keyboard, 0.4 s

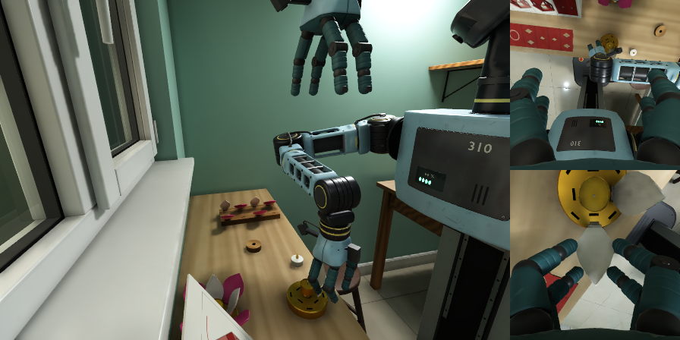R 161 404 420, 4 100 -1, 75 -2 66, 37, tips 19 -26 131, 19 27 131, -19 22 130, -19 -22 130. L 110 -13 390, 0 100 0, -29 0 96, 112, tips 19 66 131, 19 -66 131, -19 -66 131, -19 66 131. Base. Camera 498, -1 30 95, 100 3 0

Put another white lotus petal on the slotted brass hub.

R> f7 x14
